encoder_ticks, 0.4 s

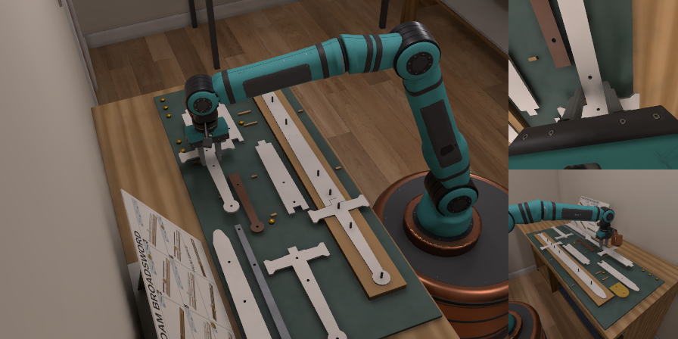R joints 0 16 84 0 80 78, 820 -1 61, 0 0 -100, 98 20 0, 35. Base. Camera 812 1183 1167, -7 -71 -70, -99 15 -5
2050,2230,3002,2050,2957,2938,35,0,0,2048

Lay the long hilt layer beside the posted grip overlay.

1993,2152,3063,2051,2975,2998,26,0,0,2048
